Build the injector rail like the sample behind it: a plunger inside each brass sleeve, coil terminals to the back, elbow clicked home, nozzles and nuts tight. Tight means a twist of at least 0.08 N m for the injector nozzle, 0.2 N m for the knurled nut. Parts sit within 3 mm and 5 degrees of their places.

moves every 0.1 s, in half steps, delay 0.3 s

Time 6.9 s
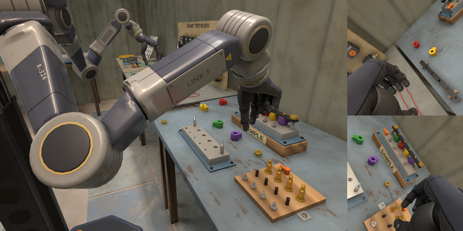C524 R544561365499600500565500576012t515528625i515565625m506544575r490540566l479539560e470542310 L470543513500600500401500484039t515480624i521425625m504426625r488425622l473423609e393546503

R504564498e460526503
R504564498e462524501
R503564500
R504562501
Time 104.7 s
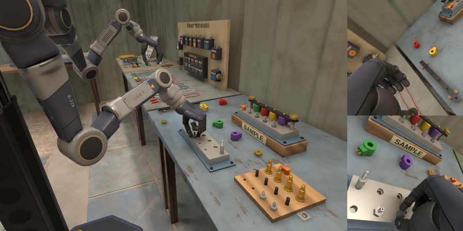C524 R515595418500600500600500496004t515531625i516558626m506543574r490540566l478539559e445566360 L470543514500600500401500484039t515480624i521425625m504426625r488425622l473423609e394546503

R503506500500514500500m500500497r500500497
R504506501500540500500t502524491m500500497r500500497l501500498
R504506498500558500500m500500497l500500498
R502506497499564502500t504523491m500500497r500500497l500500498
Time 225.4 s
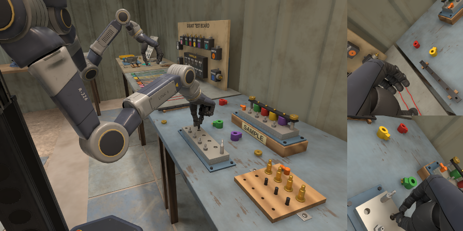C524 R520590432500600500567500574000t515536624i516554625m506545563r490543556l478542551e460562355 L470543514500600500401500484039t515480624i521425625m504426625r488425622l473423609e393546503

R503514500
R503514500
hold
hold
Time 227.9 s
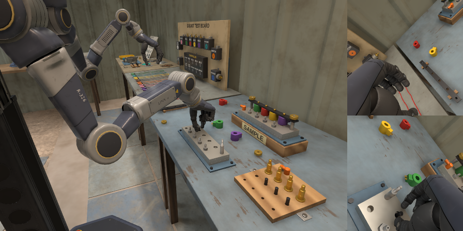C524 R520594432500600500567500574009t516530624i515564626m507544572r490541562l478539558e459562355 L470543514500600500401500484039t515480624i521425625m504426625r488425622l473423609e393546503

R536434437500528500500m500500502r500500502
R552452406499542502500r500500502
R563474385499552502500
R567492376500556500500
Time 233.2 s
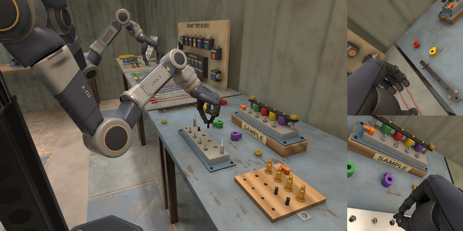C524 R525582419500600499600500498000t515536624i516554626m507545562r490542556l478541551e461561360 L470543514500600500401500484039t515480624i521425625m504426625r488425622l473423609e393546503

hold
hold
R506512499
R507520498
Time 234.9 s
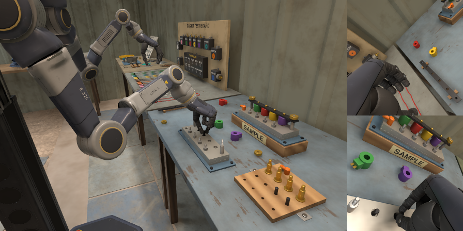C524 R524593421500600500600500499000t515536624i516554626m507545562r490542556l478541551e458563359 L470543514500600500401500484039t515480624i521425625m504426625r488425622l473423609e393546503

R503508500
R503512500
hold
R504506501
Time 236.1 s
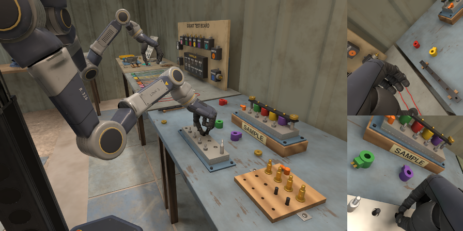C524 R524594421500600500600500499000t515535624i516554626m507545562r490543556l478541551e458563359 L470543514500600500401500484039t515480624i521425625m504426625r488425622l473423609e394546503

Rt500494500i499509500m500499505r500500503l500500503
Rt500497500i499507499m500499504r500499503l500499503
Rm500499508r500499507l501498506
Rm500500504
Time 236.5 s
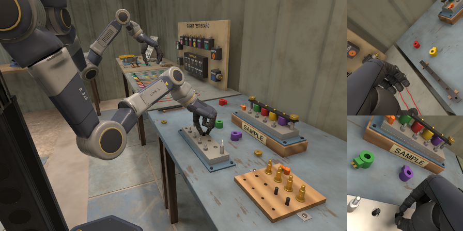C524 R524594421500600500600500499005t515532624i516558626m507545562r490542556l478541551e458563359 L470543514500600500401500484039t515480624i521425625m504426625r488425622l473423609e393546503

R503502500l500500503
R503490500m499500502r500500502l500500502
R505474496r500500502l500500502
R514450481500502500500m499500502r500500502
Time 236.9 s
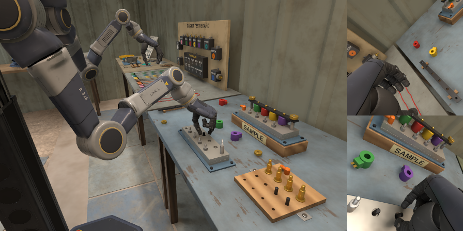C524 R524594421500600500600500499010t515529624i515564625m507544570r490540563l479539557e458563359 L470543514500600500401500484039t515480624i521425625m504426625r488425622l473423609e394546503

R526434455500506500500m500500502r500500502
R543442425500510500500m500500502
R556462400499512502500m500500502e497504470
R564484383499514502500m500500502
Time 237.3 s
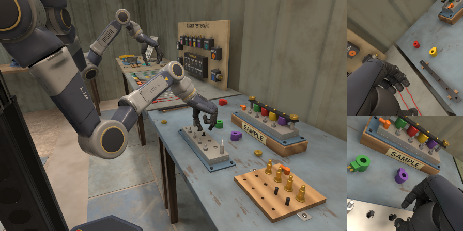C524 R526585418500600500600500498010t515529624i515564625m506544571r490540565l478539559e460562359 L470543514500600500401500484039t515480624i521425625m504426625r488425622l473423609e394546503

R566498377500516500500
R566504377500516500500
R566506377500516500500
R569514377498516499500
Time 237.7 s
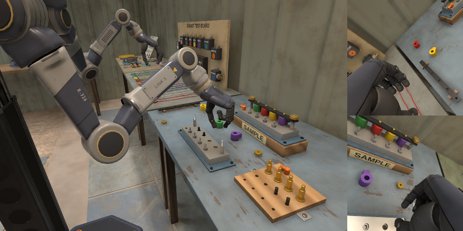C524 R538578395500600500599500488010t515529624i515564625m506543574r490540566l478539559e461562353 L470543513500600500401500484039t515480624i521425625m504426625r488425622l473423609e394546503

R568528378498516499500
R561548391500514500500
R551564408500512500500
R534556441498508499500
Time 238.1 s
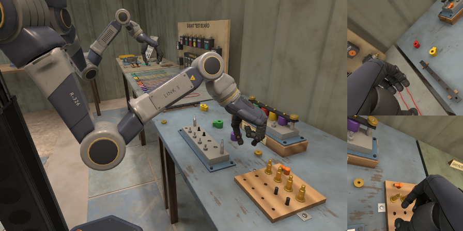C524 R551579369500600500597500476010t515529624i515564625m506543574r490540566l478539559e463561349 L470543514500600500401500484039t515480624i521425625m504426625r488425622l473423609e393546503

R520540470498504499500
R510522490
hold
hold
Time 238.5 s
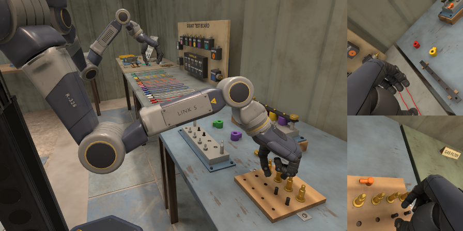C524 R560590352500600500595500469010t515529624i515564625m506543574r490540566l478539559e464560346 L470543513500600500401500484039t515480624i521425625m504426625r488425622l473423609e393546503

R503514500
R503522500
R503528500
R504526501
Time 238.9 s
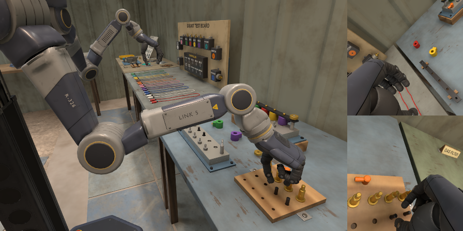C524 R561591351500600500595500469010t515529624i515564625m506543574r490540566l478539559e464560346 L470543513500600500401500484039t515480624i521425625m504426625r488425622l473423609e393546503

R504524501
R503520500
hold
hold
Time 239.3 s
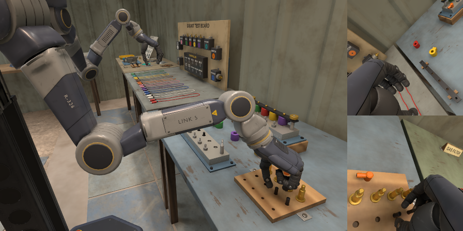C524 R560596351500600500595500469010t515529624i515564625m506543574r490540566l478539559e463561346 L470543513500600500401500484039t515480624i521425625m504426625r488425622l473423609e393546503

hold
Rt500504500i500496500
hold
Rt500504500
Rt500504500i500496500
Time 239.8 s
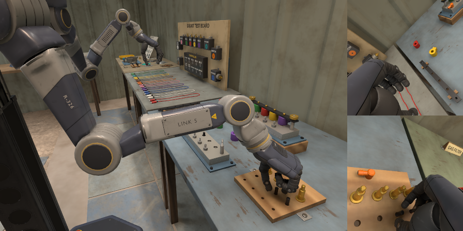C524 R560597351500600500595500469009t515530624i515564625m506543574r490540566l478539559e462561347 L470543513500600500401500484039t515480624i521425625m504426625r488425622l473423609e393546503

Ri500496500
Rt500504500
Rt500504500i500496500
Rt500504500i500496500
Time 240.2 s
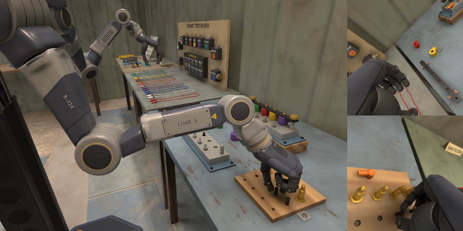C524 R560597351500600500595500469001t515535624i516559625m506543574r490540566l478539559e462561347 L470543513500600500401500484039t515480624i521425625m504426625r488425622l473423609e393546503

Rt500501499i500498499
Rt501505498i501494498m500500499r500500499l501500499
Rt501510496i501491496m500500497r500500497l501500497
Ri502490496
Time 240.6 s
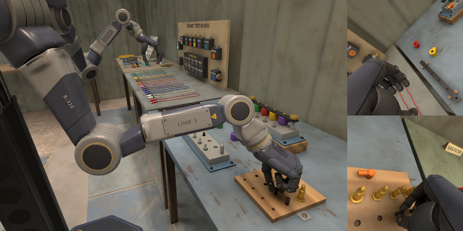C524 R560597351500600500595500469000t515537625i516557626m506543574r490540566l478539559e462561347 L470543513500600500401500484039t515480624i521425625m504426625r488425622l473423609e393546503

R504498501t501511497m500500497r500500497
R504486501m500500497r500500497l501500498e487504490
R501462506m500500497l501501498
R494436518502498501500m500500497r500500497l500501498
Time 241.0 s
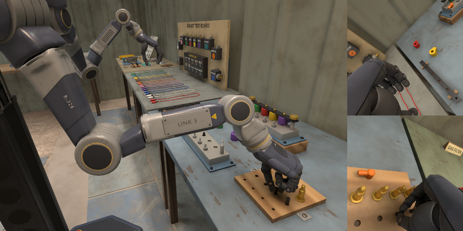C524 R560597351500600499595500469000t515538624i516555625m506544571r490540563l479539557e462561347 L470543513500600500401500484039t515480624i521425625m504426625r488425622l473423609e393546503

R484422543502494501500m500500497r500500497l500500498
R466424569500490500500
R453444594500486500500m500500497r500501497l500501498
R444470610500484500500
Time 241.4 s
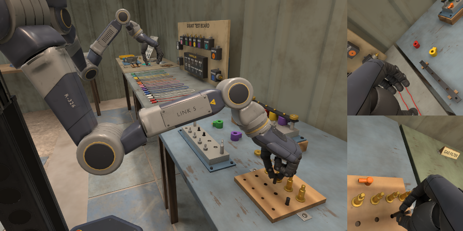C524 R558583355500600500596500471000t515538624i517556625m506544568r490540560l479540554e464560346 L470543513500600500401500484039t515480624i521425625m504426625r488425622l473423609e393546503

R442488616500482503500m500500497l500501498
R440500618500482503500
R442506616502482501500t502510497m500501498r500501499l500501499
R442512616502482501500
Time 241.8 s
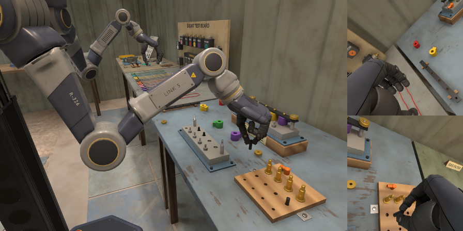C524 R545574378500600500598500482000t515538624i517556625m506544565r490541557l478541552e462561351 L470543514500600500401500484039t515480624i521425625m504426625r488425622l473423609e393546503

R447526602500484500500
R458546584500486500500r499501499
R473550557502490501500
R489542529e479508492
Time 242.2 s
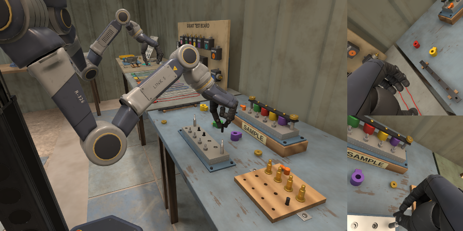C524 R532577403501600500600499495000t515538624i517556625m506545563r490542556l478542551e459562355 L470543514500600500401500484039t515480624i521425625m504426625r488425622l473423609e393546503

R499528512
hold
hold
hold
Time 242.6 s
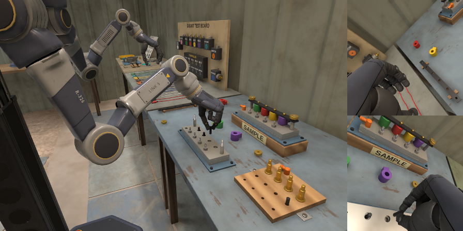C524 R528585411500600500600500499000t515538624i517556625m506545563r490543556l478542551e457563355 L470543513500600500401500484039t515480624i521425625m504426625r488425622l473423609e394546503

R503504500
hold
R504504498
hold
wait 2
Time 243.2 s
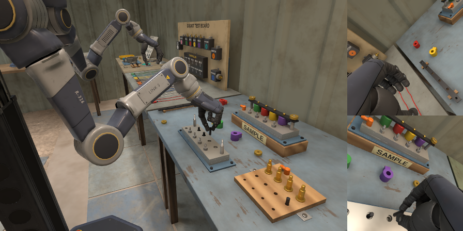C524 R528585411500600500600500499000t515538624i517556625m506545563r490543556l478542551e457563355 L470543514500600500401500484039t515480624i521425625m504426625r488425622l473423609e394546503

R500510500
R498518499
R498524499
R503528500
R504526501
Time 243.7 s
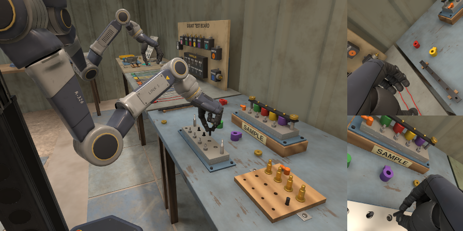C524 R527586410500600501600500499000t515538624i517556625m506545563r490543556l478542551e456564355 L470543514500600500401500484039t515480624i521425625m504426625r488425622l473423609e394546503

R503520500
R503516500
R503514500
R503514500
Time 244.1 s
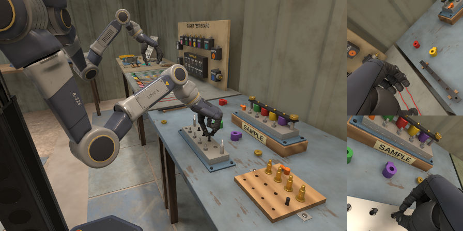C524 R527591410500600500600500499000t515538624i517556625m506545563r490543556l478542551e454564354 L470543514500600500401500484039t515480624i521425625m504426625r488425622l473423609e394546503

R504514501
hold
hold
hold
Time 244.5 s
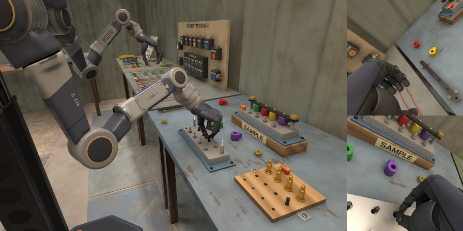C524 R527593410500600500600500499000t515538624i517556625m506545563r490543556l478542551e453564354 L470543514500600500401500484039t515480624i521425625m504426625r488425622l473423609e394546503

hold
R503508500
R503512500
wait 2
R503506500
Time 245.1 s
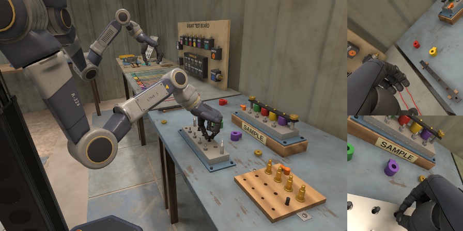C524 R527594410500600500600500499000t515538624i517556625m506545563r490543556l478542551e453564354 L470543514500600500401500484039t515480624i521425625m504426625r488425622l473423609e394546503

hold
Rt502508498i501493498
Rt500503499i500498499
Rt500499500i500501500
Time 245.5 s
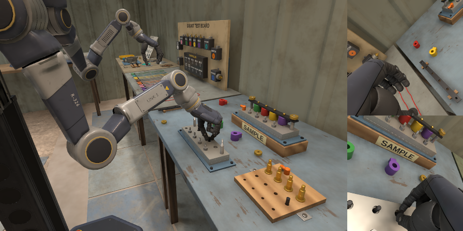C524 R527594410500600500600500499000t515538624i517556625m506545563r490543556l478542551e453565354 L470543514500600500401500484039t515480624i521425625m504426625r488425622l473423609e394546503

Rt500498500i500502500
Rt500496500i500503500
Rt500496500i499504500
Rt500494500i499505500m500498503r500500503l501498503
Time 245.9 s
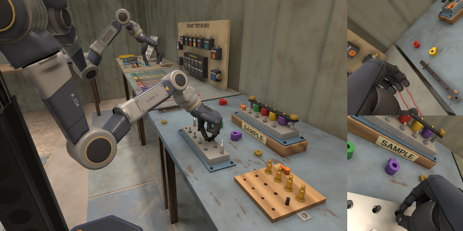C524 R527594410500600500600500499000t515537624i516558625m506545563r490543556l478542551e453565354 L470543514500600500401500484039t515480624i521425625m504426625r488425622l473423609e394546503

Rm500497505r500499504l500499503
Rm500500506r500498507l500499504
Rm500500504r500499504l500499502
R504502501m500500503r500500504l501497504
